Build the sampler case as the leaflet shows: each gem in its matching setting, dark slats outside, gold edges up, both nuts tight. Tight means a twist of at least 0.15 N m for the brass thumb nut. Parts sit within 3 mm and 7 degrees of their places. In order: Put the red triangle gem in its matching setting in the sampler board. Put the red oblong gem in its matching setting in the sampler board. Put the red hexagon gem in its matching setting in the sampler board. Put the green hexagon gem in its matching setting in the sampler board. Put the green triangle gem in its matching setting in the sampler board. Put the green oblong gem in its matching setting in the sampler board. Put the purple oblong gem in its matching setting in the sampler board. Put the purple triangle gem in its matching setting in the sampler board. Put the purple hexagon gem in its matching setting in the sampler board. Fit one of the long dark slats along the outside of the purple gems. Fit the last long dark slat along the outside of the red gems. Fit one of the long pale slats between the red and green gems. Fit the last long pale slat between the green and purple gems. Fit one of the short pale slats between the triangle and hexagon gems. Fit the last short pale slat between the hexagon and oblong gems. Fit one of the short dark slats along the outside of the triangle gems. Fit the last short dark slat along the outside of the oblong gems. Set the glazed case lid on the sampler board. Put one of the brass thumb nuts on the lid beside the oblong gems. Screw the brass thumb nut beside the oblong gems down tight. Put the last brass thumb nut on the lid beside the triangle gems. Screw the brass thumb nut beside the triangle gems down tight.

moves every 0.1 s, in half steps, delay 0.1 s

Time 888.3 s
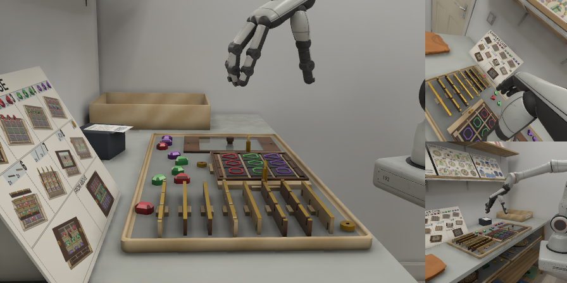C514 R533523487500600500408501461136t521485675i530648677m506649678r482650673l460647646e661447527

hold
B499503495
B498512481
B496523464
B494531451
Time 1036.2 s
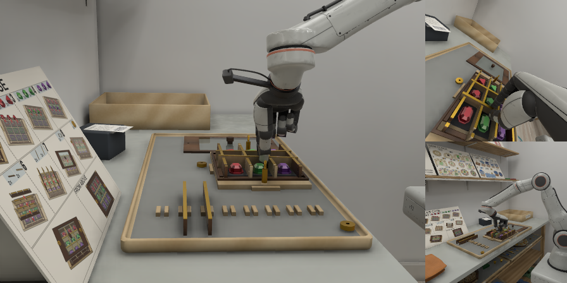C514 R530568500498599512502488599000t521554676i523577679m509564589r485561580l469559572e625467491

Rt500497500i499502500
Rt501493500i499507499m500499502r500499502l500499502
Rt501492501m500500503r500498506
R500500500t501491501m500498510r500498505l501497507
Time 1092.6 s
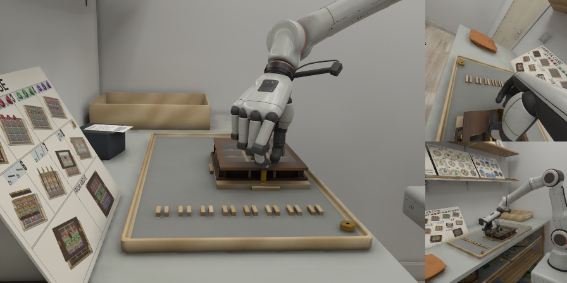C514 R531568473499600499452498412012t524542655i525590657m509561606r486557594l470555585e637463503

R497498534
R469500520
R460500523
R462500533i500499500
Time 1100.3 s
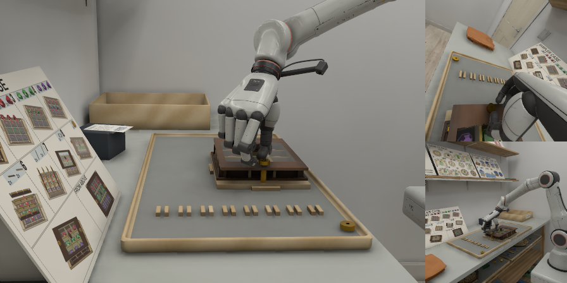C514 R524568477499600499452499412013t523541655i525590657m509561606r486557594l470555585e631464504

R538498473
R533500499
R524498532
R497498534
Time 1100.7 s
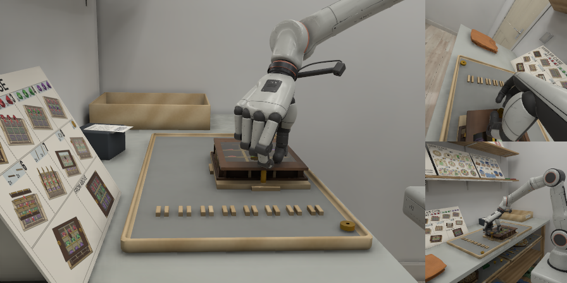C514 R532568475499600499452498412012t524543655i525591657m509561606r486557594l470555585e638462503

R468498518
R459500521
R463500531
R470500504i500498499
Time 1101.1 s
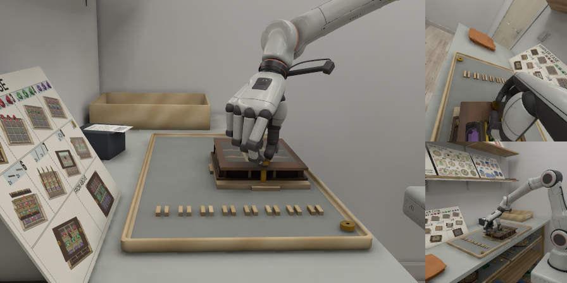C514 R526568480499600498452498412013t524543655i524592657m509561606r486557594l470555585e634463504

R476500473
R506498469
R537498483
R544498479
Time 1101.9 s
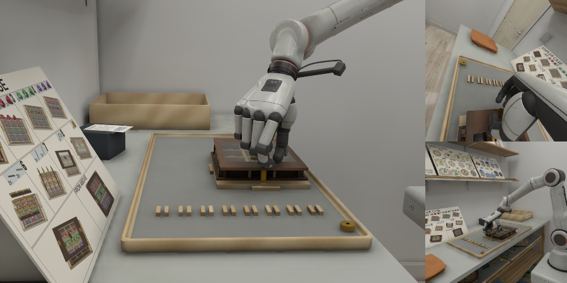C514 R532568475499600499452498412012t524543655i525590656m509561606r486557594l470555585e638462503

R469500520
R459500521
R462500533
R470500504i500498500
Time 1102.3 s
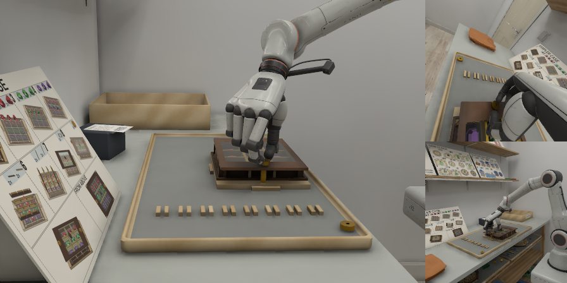C514 R526568480499600498452498412013t524543655i524592657m509561606r486557594l470555585e634463504

R479500470i500498500
R506498469
R535498484i500499500
R542496480i500500499
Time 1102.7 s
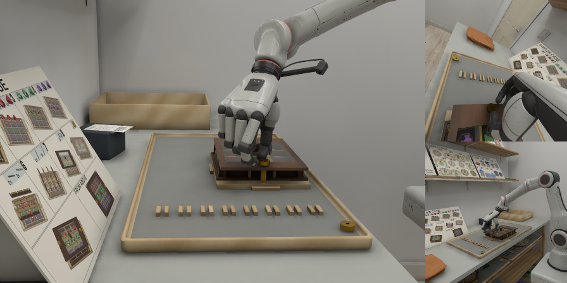C514 R524568477499600499452499412013t523542655i525590657m509561606r486557594l470555585e631464504

R538498473i500501500
R533500499
R526498531
R496498533i500499500
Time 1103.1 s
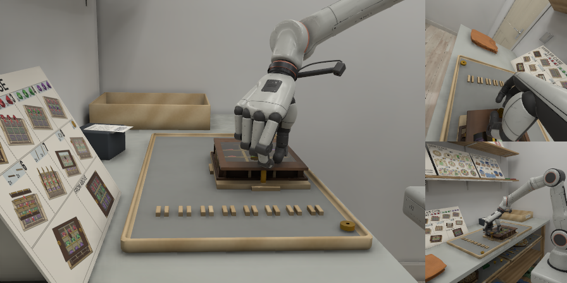C514 R532568475499600499452498412012t524543655i525591657m509561606r486557594l470555585e638462503

R470500516
R470500501
R484500499
R497498497
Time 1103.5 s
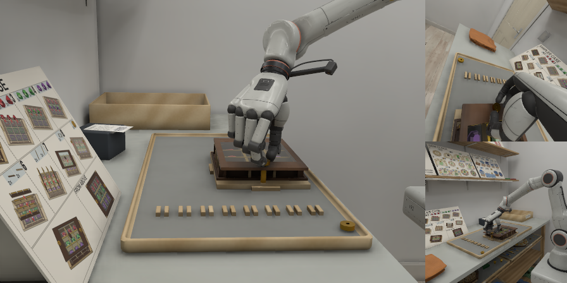C514 R528568478499600498452498412012t524543655i525591657m509561606r486557594l470555585e635463504

hold
hold
hold
R501500504
R501500510
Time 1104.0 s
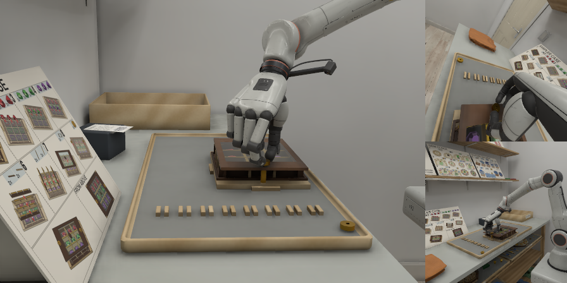C514 R528568477499600498452498412012t524543655i525591657m509561606r486557594l470555585e635463504

R492498523
R479498530
R472500503
R477502472
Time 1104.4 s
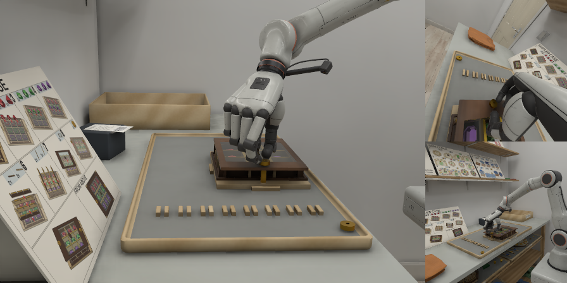C514 R525567481499600498452498412012t524543655i525592657m509561606r486557594l470555585e632464505

R504498467
R535498484
R542496480
R537498472
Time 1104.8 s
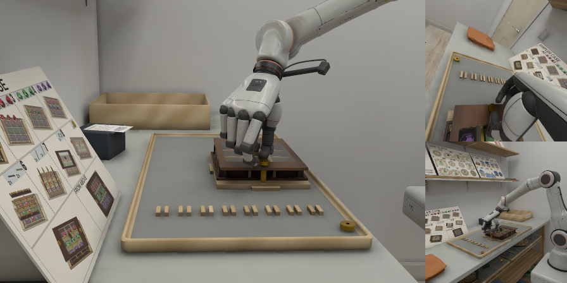C514 R526568477499600499452499412013t523542655i525591657m509561606r486557594l470555585e633464504

R534498497
R526498531
R496498533
R468500518
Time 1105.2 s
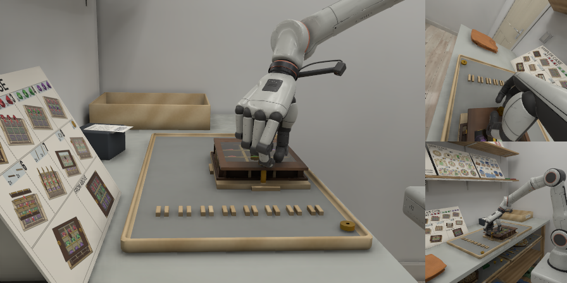C514 R533568476498600499452498412012t524543655i525591657m509561606r486557594l470555585e639462503

R460500523
R463500531
R470500504
R477500472
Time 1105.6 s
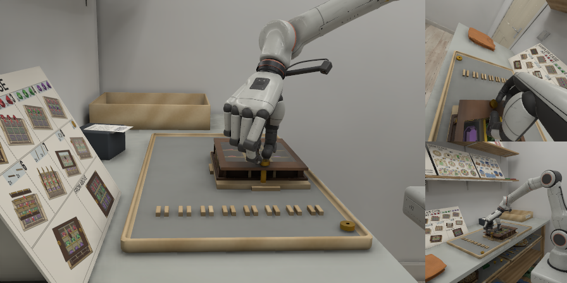C514 R525568481499600498452498412013t524543655i525592657m509561606r486557594l470555585e632464505

R506498469
R534498483
R544496479
R538498473
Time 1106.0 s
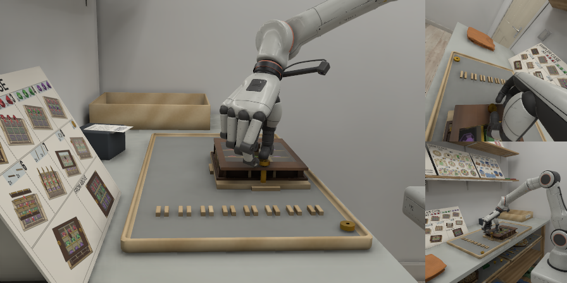C514 R526568477499600499452498412013t523541655i525591657m509561606r486557594l470555585e633464504

R533500499
R526498531
R496498533
R468500518
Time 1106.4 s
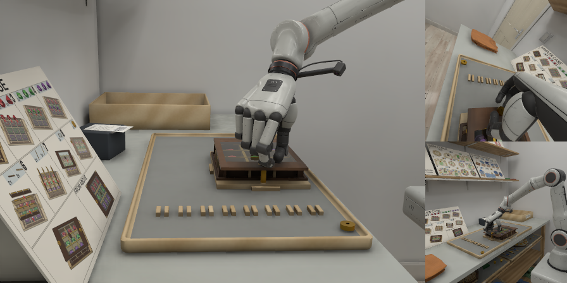C514 R533568477498600499452498412012t524543655i525591657m509561606r486557594l470555585e639462504

R459500521
R463498531
R470500504
R477500472
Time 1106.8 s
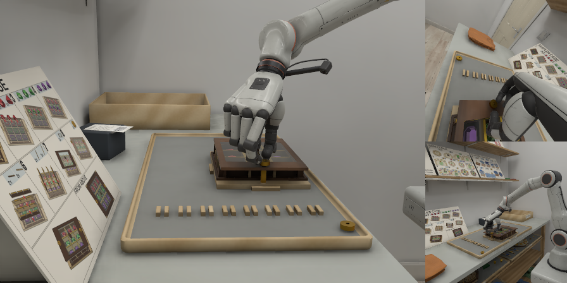C514 R525568481499600498452498412012t524543655i525591657m509561606r486557594l470555585e632464505

R506498469
R535498484
R544496479
R537498472
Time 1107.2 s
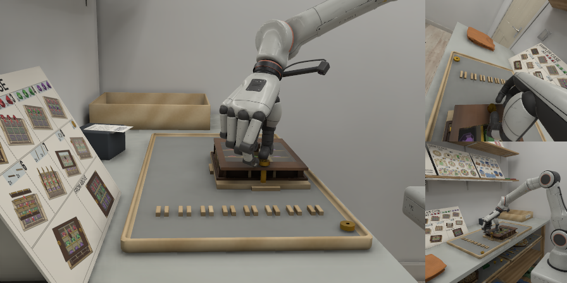C514 R526568477499600499452498412013t523542655i525591657m509561606r486557594l470555585e633464504

R533500499
R524498532
R496498533
R469500517
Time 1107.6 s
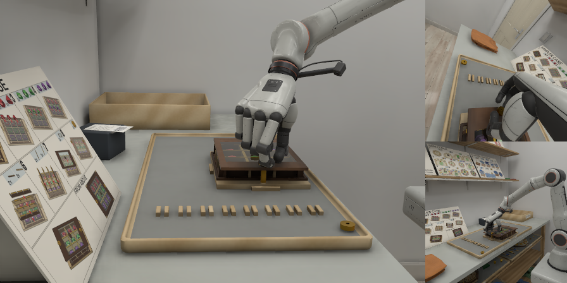C514 R532568477498600499452498412012t524543655i525591657m509561606r486557594l470555585e639462504

R460500523
R462500533
R469500506
R477500472
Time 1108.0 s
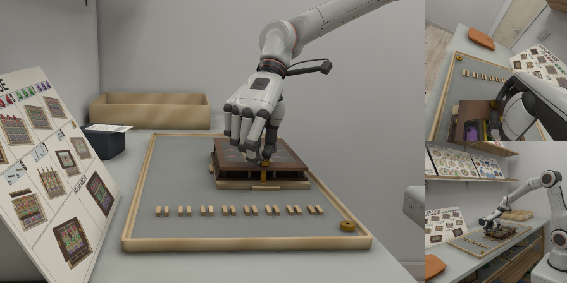C514 R525568481499600498452498412013t524543655i525592657m509561606r486557594l470555585e632464505

R506498469
R534498483
R542496480
R538498473
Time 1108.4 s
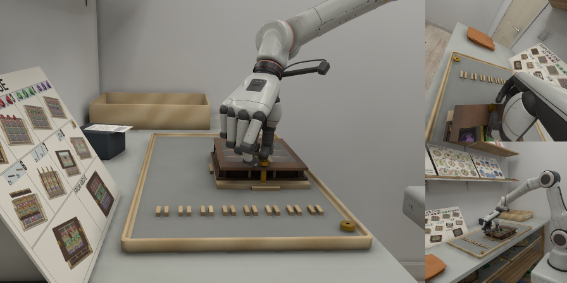C514 R526568477499600499452498412013t523542655i525591657m509561606r486557594l470555585e633464504

R533500499
R526498531
R497498534
R469500514
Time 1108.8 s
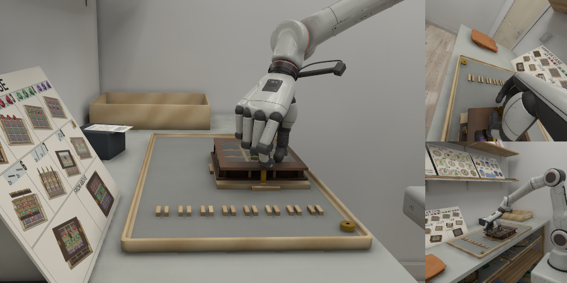C514 R533568477498600499452498412012t524543655i525591657m509561606r486557594l470555585e639462504

R469502500
R484502499
R497500497
hold
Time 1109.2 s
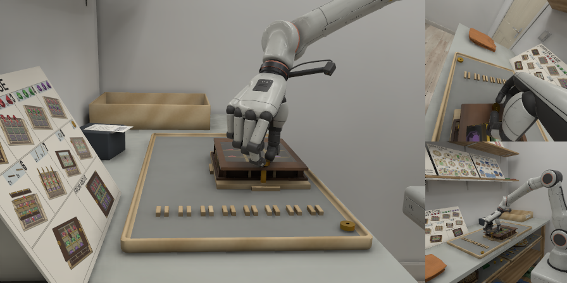C514 R528568478499600498452498412012t524543655i525591657m509561606r486557594l470555585e634463504

hold
hold
Rt500505500i500495500
hold
Ri501495500
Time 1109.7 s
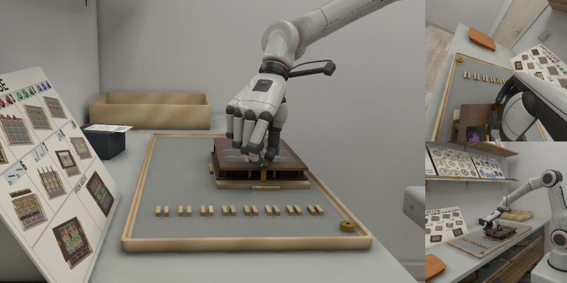C514 R528568477499600498452498412010t524544655i525589657m509561606r486557594l470555585e634463504

Rt500498499i500499499
Rt500504498i501494497m500500498r500500498l500500498
Rt501510495i502489494m500499495r500500496l501500496
Rt502513494i503485493r500500496
Rm500500495r500500496l501501496
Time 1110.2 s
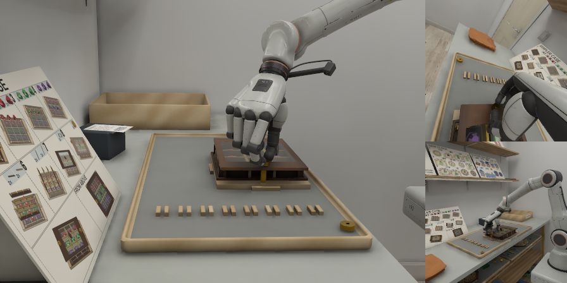C514 R527568477499600498452498412006t524547654i525586656m509561602r486557591l470555582e634463504

R503500503500512500500t501514495m500500495r500500496l501501496
R503500503500530500500t501514494r500501496
R504500504500544500500m500500496r500501496l500501497
R503500506499550501500t503514494m500500496r500501496l500501497
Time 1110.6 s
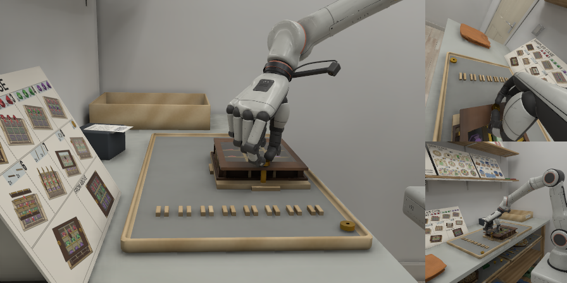C514 R528568477499600499440499420005t523547654i526586656m509561597r486557586l470557578e637463504

R503500506500550503500
R504500504501550501500i502486494m500501496r499501497l500501497
R504500504501546501500
R504500504501536501500m500502498r499502498l500501498
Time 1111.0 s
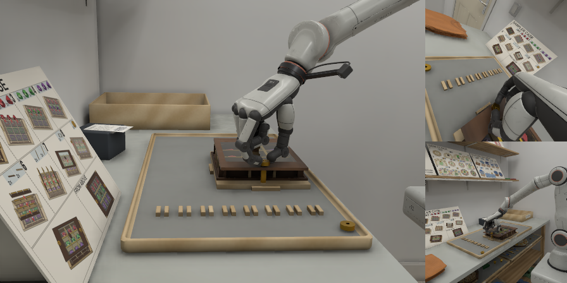C514 R528568477499600499414498449005t523547654i526586656m509562591r486558582l470558574e647461502

R504502504500530500500m500502498l500501499
R504502504500530500500
R504502504501532501500t504513494r500502499
R504502501501530501500
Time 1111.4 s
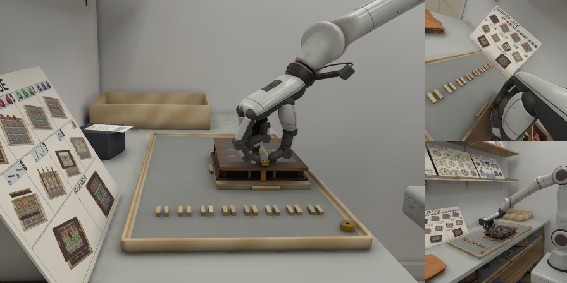C514 R528568478499600499404498472006t523548654i526586656m509564589r486560580l469559573e652460502

R504502501500528500500
R504502501501530499500
R504502501501530499500
R506502500500532500500
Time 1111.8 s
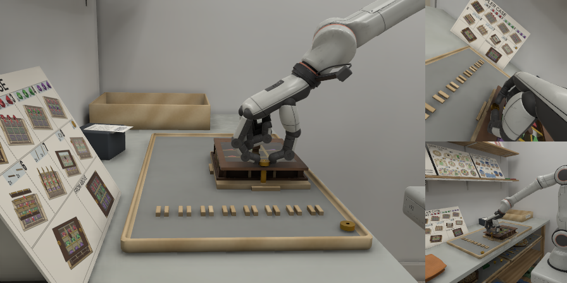C514 R528568478498600500400498494006t524547655i526585656m509564589r486561580l469559572e654460502

R506502500500532500500
R504502499501530499500
R504502499501534499500
R504502499501546499500
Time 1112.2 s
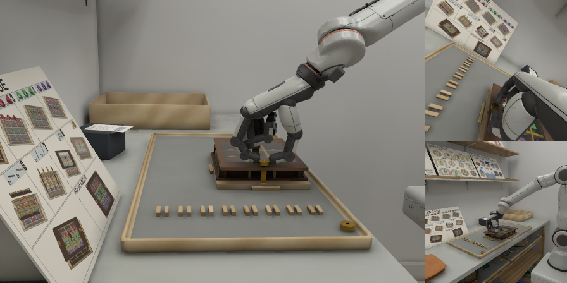C514 R528568478498600500402498517006t523548655i526586656m509564589r486561580l469559572e654460502

R503502500501558499500
R503502500501568499500
R503502500501580499500
R503502500501588499500t506514493i502487494
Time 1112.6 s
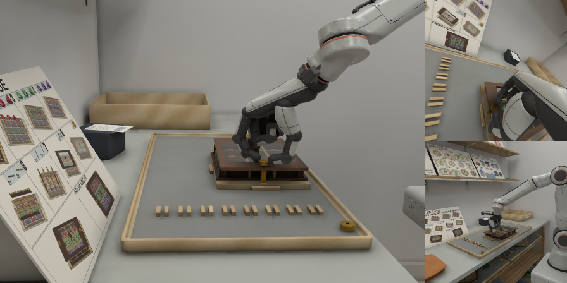C514 R528568478498600500419498559006t522547655i526585656m509564589r486561580l469559572e648461499

R503504500501594499500
R503504500500596497500
R500504500500600497500
R499504499500594497500
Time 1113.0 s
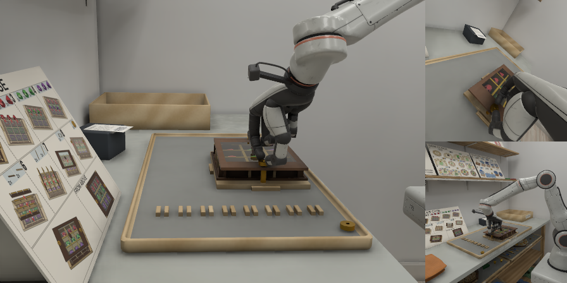C514 R529568478498600501478499597006t521546655i526584655m509564589r486561580l469559572e631465490

R496506499501576496500t506514493i502488494
R497506500500556494500
R499506501499532496500
hold
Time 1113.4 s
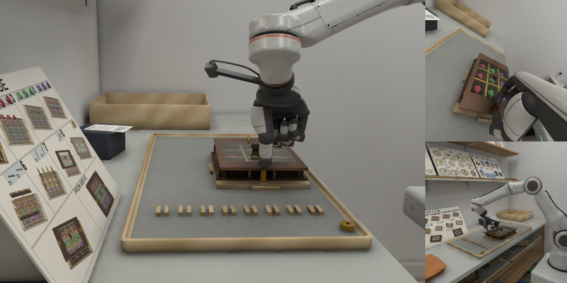C514 R529568477500600502528498596006t519546654i526584656m509564589r486561580l469559572e616473483

hold
Rt505511496i501490495
R501506501500502500500t502504499i500497499
Rt500499500i500501500
Rt500498500
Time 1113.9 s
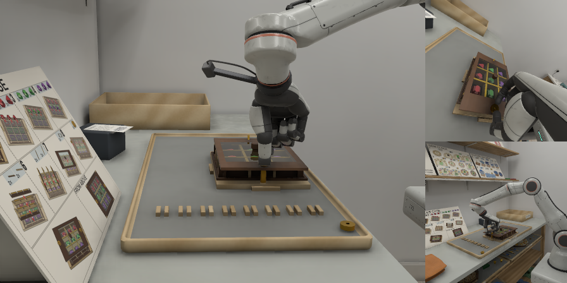C514 R529568477500600502529499596006t518546654i526584656m509564589r486561580l469559572e614474483

Rt500497500i500502500
Rt500497500i500503500
Rt501494500i499507500m500499503r500499502l500499502
R501498501t503495501i498507501m500499508r500500505l500500504
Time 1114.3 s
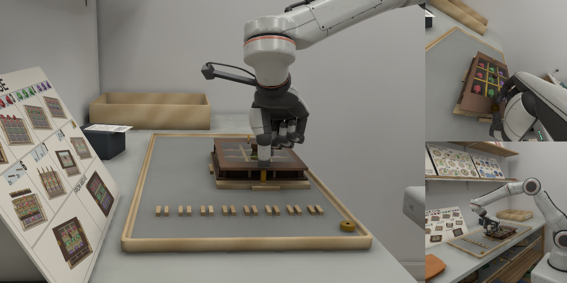C514 R529568477500600502530498595010t518544654i526587656m509564589r486561580l469559572e614474483

Rt504497501m500497510r500498505l500498504
Rt504499501m500499510r500495506l501497508
Rm500500508r500497506
Rr500498505l500501504
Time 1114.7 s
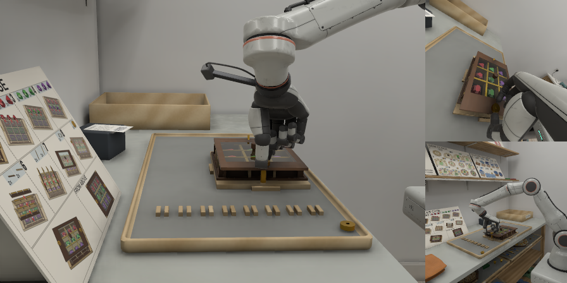C514 R528568477500600502530498595017t522539655i524593656m509561600r486558586l469557578e614474483

R501496501r500500503l501500503
R501484501m500500501r500500503
R503470500
R511452489500496500500r500501502
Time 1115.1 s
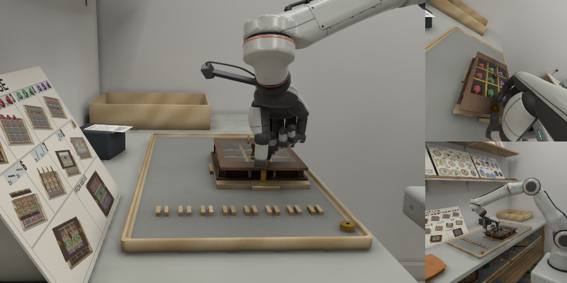C514 R528567477500600502530498595018t524539655i524594657m509562604r486556592l470556584e614474483

R521444473500488500500
R535456445500476500500
R551480421500468500500
R562494404500462500500
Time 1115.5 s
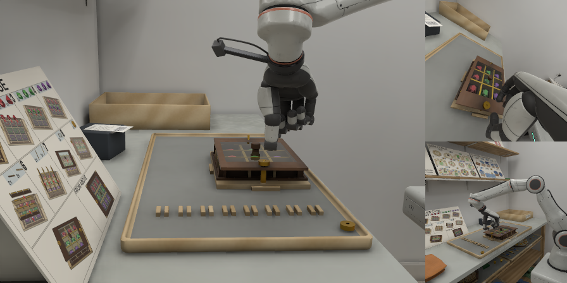C514 R533557471500600501520499598018t524539655i524594657m509562605r486557593l470556584e621471483

R566500397500458500500
R568516392500458500500
R568532395499458499500
R563552402499460499500
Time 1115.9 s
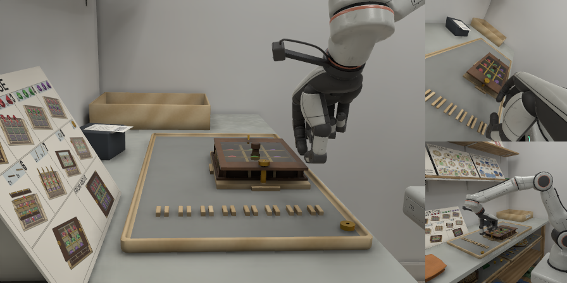C514 R546558448499600503490497599018t524539655i524594657m509562605r486557594l470556584e631467479

R555562414497466500500
R541554436496474499500
R525534463496484499500
R511514486
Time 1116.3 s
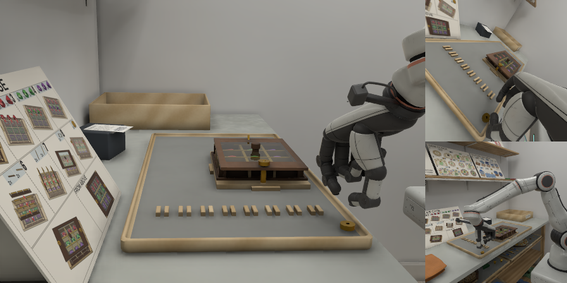C514 R558570429499600503464497593018t524539655i524594657m509562605r486557594l470556584e635468474

R503502497
hold
hold
hold
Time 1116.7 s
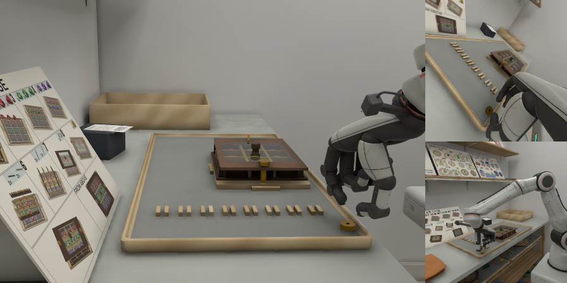C514 R560572426499600502462498592018t524539655i524594657m509562605r486557594l470556584e635468473

hold
R500498503
R499498504
hold
hold
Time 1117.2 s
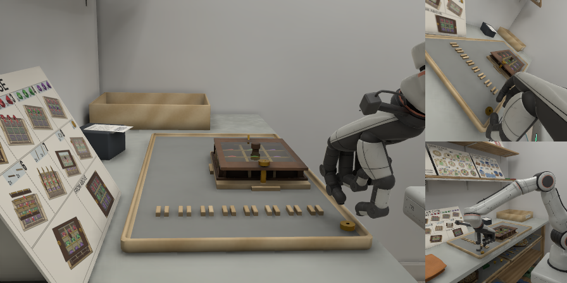C514 R559572427499600501462498592018t524539655i524594657m509562605r486557594l470556584e635468473

hold
R500508500500494500500
R499516499500492500500
R500516500500494500500
R501514501
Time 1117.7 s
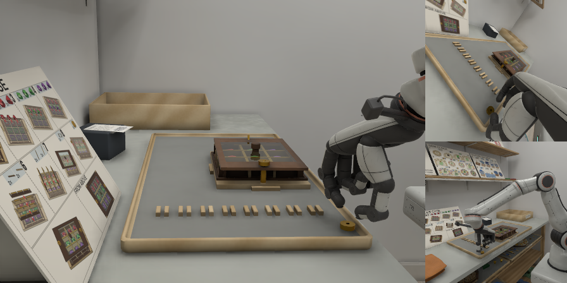C514 R559574426499600502459498591018t524539655i524594657m509562605r486557594l470556584e635468473

R501516501
R501520501
R500518503
R500510503
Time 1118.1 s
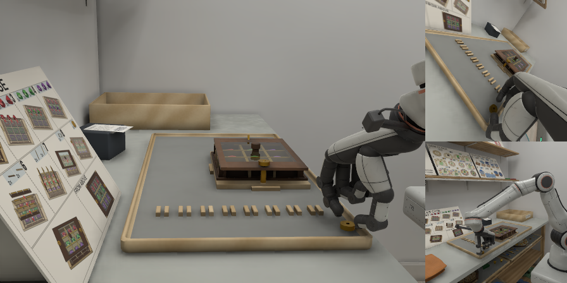C514 R559578426500600502457498590018t524539655i524594657m509562605r486557594l470556584e634469472

hold
R501500501
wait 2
Rt501503500i501497500
Rt501505500i501495500
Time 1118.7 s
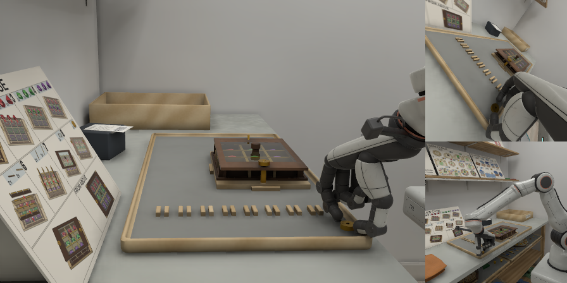C514 R559580426499600501457498590017t524539655i524594657m509562605r486557594l470556584e634469471

Ri501495500
Rt500503500i500495500
Rt500502500i500495500
Rt500502500i500495500
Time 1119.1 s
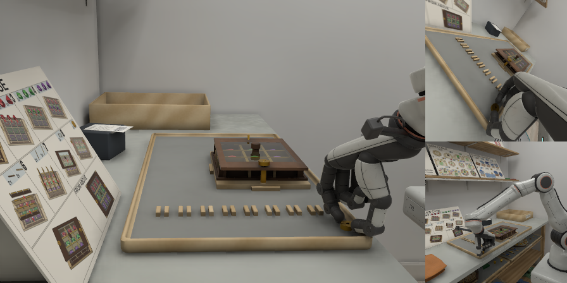C514 R559580426499600501457498590010t525544655i525588657m509562605r486557594l470556584e634469471

Rt500503500i501495500
Rt500499499i500499499
Rt500502498i500497498m500500499r500500498l500500499
Rm500500495r500500496l501500496
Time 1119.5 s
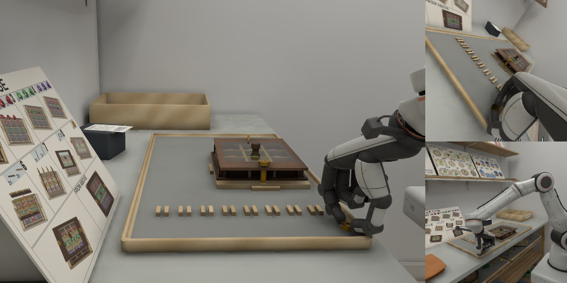C514 R559580426499600501457498590007t524545655i525585657m509562605r486557594l470556584e634469471

Rt501504499i501496499r500500496
R501496501m500500495r500500496l501501496
R501490501m500500496r500500496l500501496
R501480501t500505499i500496499m500500496r500501496
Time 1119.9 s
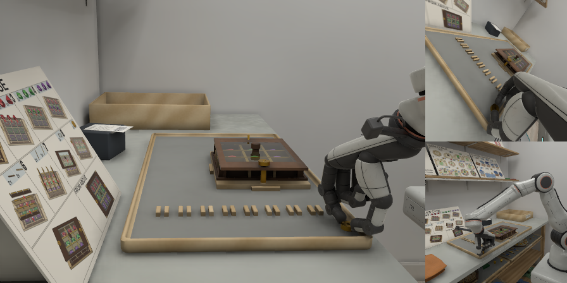C514 R559579426499600501457498590006t525545654i526584656m509562600r486557589l470556580e634469471

R499466504m500500496r500501496l500501497
R496442516500494500500t500506498i500495498m500500496r499501497l500501497
R492422534500484500500m500500496r499501497l500501497
R480422565500468500500
